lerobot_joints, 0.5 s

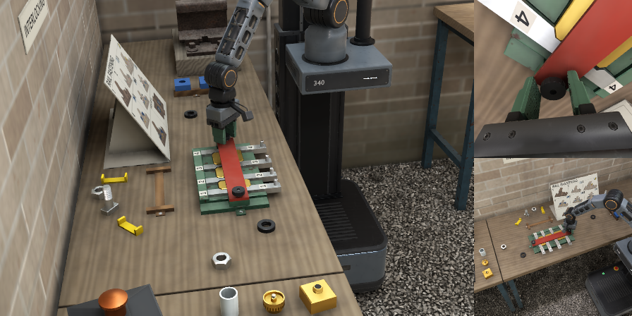R joints 48 51 88 0 41 -97, 400 -382 53, 0 1 -100, 75 -66 -1, 41. Torso joints 541. Base. Camera 1994 -501 874, -87 8 -49, 12 99 -4
{"j1.pos": 48.4, "j2.pos": 51.2, "j3.pos": 88.1, "j4.pos": 0.1, "j5.pos": 41.1, "j6.pos": -96.7, "grip.pos": 43, "t1.pos": 540.6, "forward.pos": 0.0, "left.pos": 0.0, "turn_left.pos": 0.0}

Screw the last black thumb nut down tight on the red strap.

{"j1.pos": 48.4, "j2.pos": 51.3, "j3.pos": 88.2, "j4.pos": 0.1, "j5.pos": 40.9, "j6.pos": -103.3, "grip.pos": 1, "t1.pos": 540.6, "forward.pos": -0.1, "left.pos": 0.0, "turn_left.pos": 0.0}
